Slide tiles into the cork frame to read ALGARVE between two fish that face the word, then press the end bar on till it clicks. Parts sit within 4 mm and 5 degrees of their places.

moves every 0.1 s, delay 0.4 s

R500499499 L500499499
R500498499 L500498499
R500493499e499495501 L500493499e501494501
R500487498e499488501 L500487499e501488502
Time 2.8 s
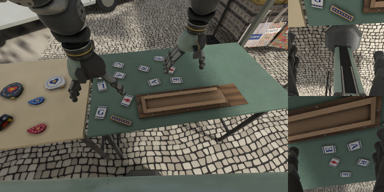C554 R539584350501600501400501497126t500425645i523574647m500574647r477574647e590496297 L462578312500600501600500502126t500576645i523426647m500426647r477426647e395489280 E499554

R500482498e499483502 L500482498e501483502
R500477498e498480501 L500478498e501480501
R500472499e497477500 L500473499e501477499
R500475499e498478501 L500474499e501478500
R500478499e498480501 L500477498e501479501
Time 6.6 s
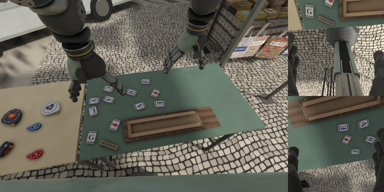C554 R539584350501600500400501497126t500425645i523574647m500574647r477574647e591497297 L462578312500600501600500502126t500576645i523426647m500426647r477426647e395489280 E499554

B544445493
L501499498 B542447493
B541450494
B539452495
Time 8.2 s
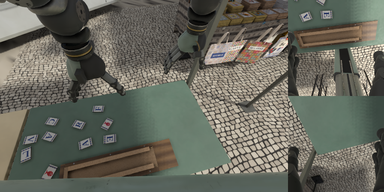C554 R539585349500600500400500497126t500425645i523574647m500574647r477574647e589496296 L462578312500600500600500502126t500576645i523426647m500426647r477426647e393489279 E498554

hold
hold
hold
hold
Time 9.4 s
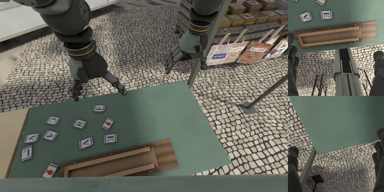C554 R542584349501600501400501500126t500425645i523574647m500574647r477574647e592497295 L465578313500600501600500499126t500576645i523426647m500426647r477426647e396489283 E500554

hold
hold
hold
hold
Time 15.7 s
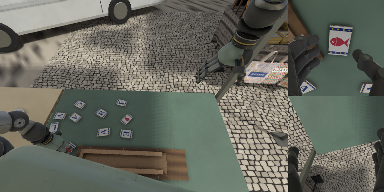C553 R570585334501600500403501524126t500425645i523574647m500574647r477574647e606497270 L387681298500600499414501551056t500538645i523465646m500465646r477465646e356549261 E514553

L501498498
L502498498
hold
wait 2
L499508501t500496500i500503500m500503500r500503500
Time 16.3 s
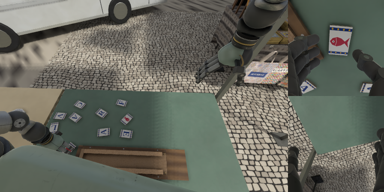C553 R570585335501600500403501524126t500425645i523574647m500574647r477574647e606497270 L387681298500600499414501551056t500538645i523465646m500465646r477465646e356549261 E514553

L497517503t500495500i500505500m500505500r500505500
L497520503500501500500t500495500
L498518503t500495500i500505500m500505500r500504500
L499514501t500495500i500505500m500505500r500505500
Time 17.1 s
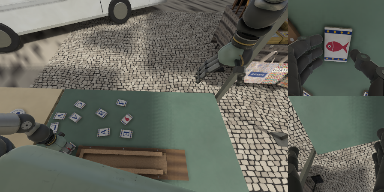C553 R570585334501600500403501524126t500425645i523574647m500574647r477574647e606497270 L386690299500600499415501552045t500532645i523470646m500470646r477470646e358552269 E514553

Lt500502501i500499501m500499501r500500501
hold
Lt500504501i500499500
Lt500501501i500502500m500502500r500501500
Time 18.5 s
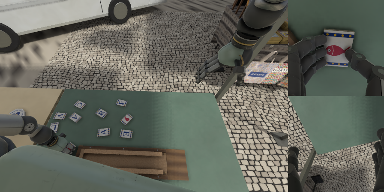C553 R570585334501600500403501524126t500425645i523574647m500574647r477574647e606497270 L386693300500600500415501552030t500525645i523477646m500477646r477477646e359554272 E514553

Lt500480492
hold
L500498499
L501495499
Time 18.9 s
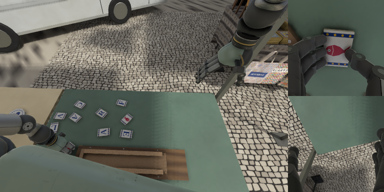C553 R570585334501600500403501524126t500425645i523574647m500574647r477574647e606497270 L386691300500600500415501552030t500524644i523477646m500477647r477476646e359553271 E514553

L502490499
L506484498
L513481497500499500500
L525485496500497500500
L537491495500496500500
L550495494500495500500
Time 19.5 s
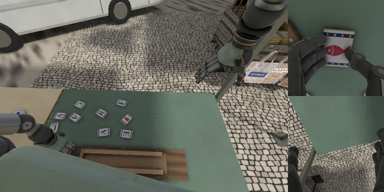C553 R570585334501600500403501524126t500425645i523574647m500574647r477574647e606497270 L386689300500600499415501552030t500524644i523477646m500477647r477476646e358552269 E514553

L560498493500494500500
L564499492500494500500
L565499491500494500500
L566499491500493500500
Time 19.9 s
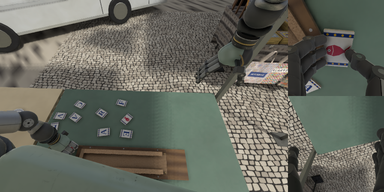C553 R570585335501600500403501524126t500425645i523574647m500574647r477574647e606497270 L396683298501600499413501549030t500524644i523477646m500477647r477476646e358552269 E514553

L567499490499493500500
L567499491500493500500
L567499491500493500500e563532552
L566500491500493500500e570528547
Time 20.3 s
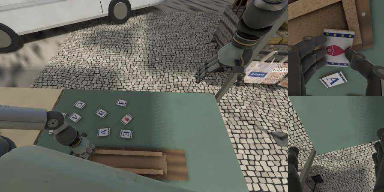C553 R570585334501600500403501524126t500425645i523574647m500574647r477574647e606497270 L423683295501600500409501541030t500524644i523477646m500477647r477476646e365560286 E514553

L566500492500493500500
L567499492500492500500
L566499491500492501500
L566500491500493500500e582509517
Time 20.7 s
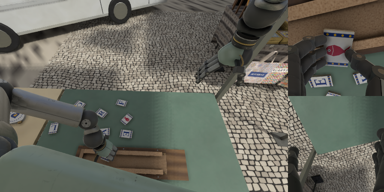C553 R570585334501600500403501524126t500425645i523574647m500574647r477574647e605497270 L453683291501600499405501531030t500524644i523477646m500477647r477476646e388574309 E514553

L566500491500493500500e581499513
L567499492500493500500e580493506
L566499492500494500500e571496496
L564499491500494500500e567493491
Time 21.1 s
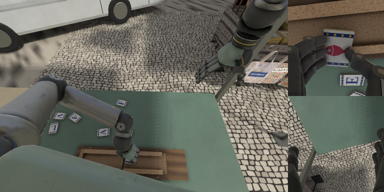C553 R570585334501600500403501524126t500425645i523574647m500574647r477574647e605497270 L482683288501600499402501520030t500524644i523477646m500477647r477477646e420586322 E514553

L560500491500495499500e560492488
L552500493501497499500e548496485
L542501494501498499500
L527505496500498499500
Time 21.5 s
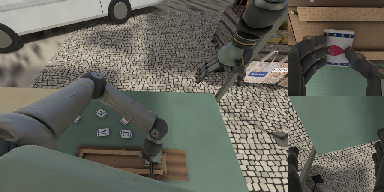C553 R569585334501600500403501524126t500425645i523574647m500574647r477574647e605497270 L511683284500600499401500510030t500524644i523477646m500477647r477477646e455585324 E514553

L515509498
L506508499
L501505499
L499502499
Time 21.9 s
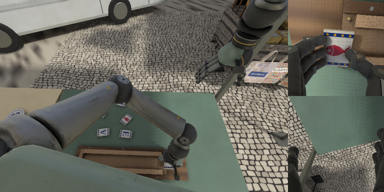C553 R569585334501600500403500524126t500425645i523574647m500574647r477574647e604497270 L534683281501600500400501505030t500524644i523477646m500477647r477477646e476583318 E514553

hold
hold
hold
L498500499
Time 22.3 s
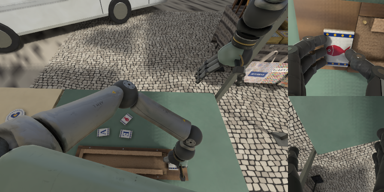C553 R569585334501600500403501524126t500425645i523574647m500574647r477574647e605497270 L539687281501600500400501503030t500524644i523477646m500477647r477477646e480585315 E514553

L497500499
L496499499
hold
hold
L499503499
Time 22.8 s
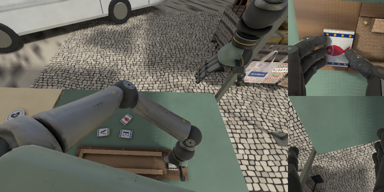C553 R569585334501600500403500524126t500425645i523574647m500574647r477574647e605497270 L539687281501600500400501504030t500524644i523477646m500477647r477477646e479585315 E514553

L498506498
L497507498
L496507499
L494505499500500500500
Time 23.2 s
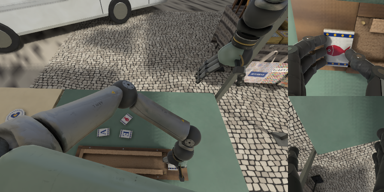C553 R569585334501600500403501524126t500425645i523574647m500574647r477574647e605497270 L538687281501600500400501504030t500524644i523477646m500477647r477477646e479585315 E514553

L491502499
L489500499
L488500499
L488500499
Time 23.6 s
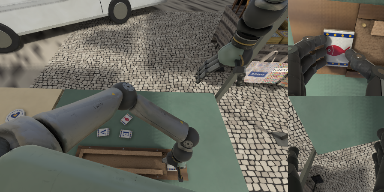C553 R569585334501600500403501524126t500425645i523574647m500574647r477574647e605497270 L537690280501600500400501504030t500524644i523477646m500477647r477477646e478587314 E514553

L486500500
L485500500e491497506
L483500500
L483500500
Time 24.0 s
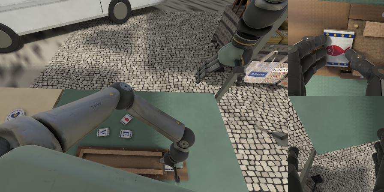C553 R569585334501600500403501524126t500425645i523574647m500574647r477574647e605497270 L534691280501600500400501504030t500524644i523477646m500477647r477476646e475588316 E514553

L484499500
L486499500
L490500500
hold
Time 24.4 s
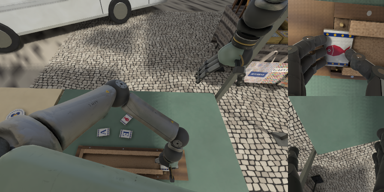C553 R569585334501600500403500524126t500425645i523574647m500574647r477574647e605497270 L528691280501600500400501504030t500524644i523477646m500477647r477476646e471587318 E514553

L498499499
hold
hold
Lt500481493i500510497m500510497r500510497
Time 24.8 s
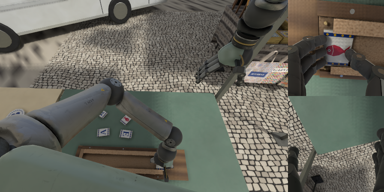C553 R570585334501600500403501524126t500425645i523574647m500574647r477574647e605497270 L522691281501600500400501504030t500524644i523477646m500477647r477476646e467587320 E514553

L499497499t500488495i500505498m500505498r500505498
L499494499t500502500i500495500m500495500r500495500
L499490500t500512500i500488500m500488500r500488500
L495485502500502500500t500514500i500488500m500488500r500488500
L489483504500505500500t500512501
L479486509500509500500
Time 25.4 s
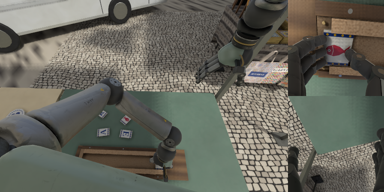C553 R569585334501600500403501524126t500425645i523574647m500574647r477574647e605497270 L522691281501600500400501504030t500524644i523477646m500477646r477476646e466587320 E514553

L469491515500514500500e473484514
L458496521500519500500t500501500e462481516
L451499524500522500500e453481514
L447499525500523500500e447480511
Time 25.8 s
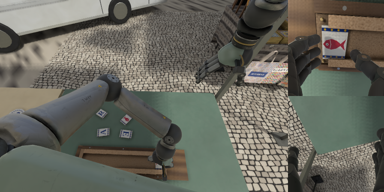C553 R569585334501600500403500524126t500425645i523574647m500574647r477574647e605497270 L520685282501600500400501507052t500535644i523465646m500465646r477465646e464584322 E514553

L446499525499524500500e445478507
L445499526499525500500e439481501
L446499526500525499500e435487493
L446500527500525499500e431492485
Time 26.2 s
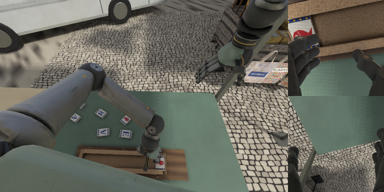C553 R569585334501600500403500524126t500425645i523574647m500574647r477574647e605497270 L503683291501600500406501534056t500538645i523464646m500464646r477464646e448576328 E514553

L447500526500525500500e436493480
L445500527500526500500e440493475
L447499526500525500500
L447499526501525500500e454490473
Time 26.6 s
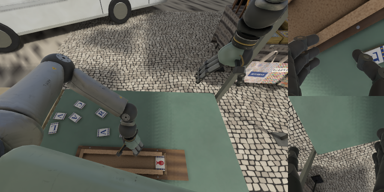C553 R569585334501600500403501524126t500425645i523574647m500574647r477574647e605497269 L479683303501600499424501565056t500538645i523464646m500464646r477464646e422568329 E514553

L450499526501524500500e460491473
L458500520500520500500e473491480
L467499516500516500500
L477500511500512500500
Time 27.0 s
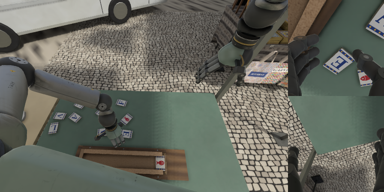C553 R570585334501600500403501524126t500425645i523574647m500574647r477574647e606497269 L456683315500600498454502589056t500538645i523464646m500464646r477464646e396564319 E514553

L487499507500507500500
L495499502
L499499499501501501500
hold
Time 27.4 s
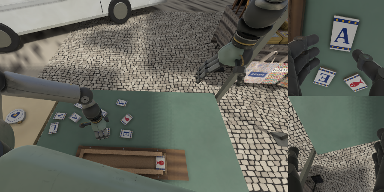C553 R570585334501600500403501524126t500425645i523574647m500574647r477574647e606497270 L437683325500600499483501598056t500538645i523464646m500464646r477464646e383561309 E514553

L501499499500500500500
hold
hold
hold
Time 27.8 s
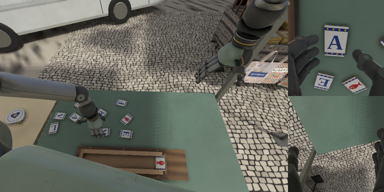C553 R570585334501600500403501524126t500425645i523574647m500574647r477574647e606497270 L433683327500600499489501599056t500538645i523464646m500464646r477464646e381560307 E514553

hold
L501499498
L502499498
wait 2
L501499499
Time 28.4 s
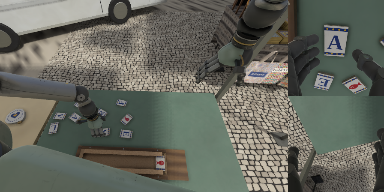C553 R570585334501600500403501524126t500425645i523574647m500574647r477574647e606497270 L433683327500600499489501599056t500538645i523464646m500464646r477464646e381560307 E514553

hold
L501503499t500496500i500503500m500503500r500503500
L501510498t500495500i500505500m500505500r500505500
L501515498t500495500e505512502
L501515499500499500500t500495500i500505500m500505500r500505500e504515500
